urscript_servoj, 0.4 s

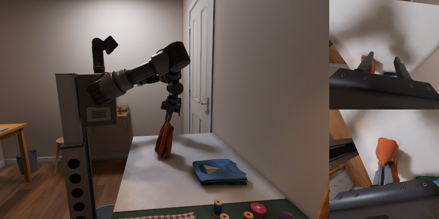R joints 116 21 -113 115 -64 31 -76, 417 -136 198, -26 5 -97, 95 -16 -26, 5. L joints 100 25 -96 96 -69 18 57, 536 96 187, -5 -34 -94, 95 -29 5, 58. Torso joints 718. Base. Camera 148 -1148 468, 24 95 -18, 97 -25 -2
servoj([2.0188, 0.3626, -1.9759, 2.0045, -1.1171, 0.5386, -1.3321]) # right
rq_move(244) # right
servoj([1.7417, 0.4410, -1.6695, 1.6765, -1.2074, 0.3065, 0.9957]) # left
rq_move(120) # left
set_torso([0.718])
set_base([0.000, 0.000, 0.0000])

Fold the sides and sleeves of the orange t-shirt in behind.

servoj([1.9803, 0.3439, -2.0225, 1.8884, -1.1249, 0.5491, -1.4417]) # right
rq_move(243) # right
servoj([1.7414, 0.4413, -1.6698, 1.6759, -1.2073, 0.3070, 0.9949]) # left
set_base([0.000, 0.000, 0.0004])
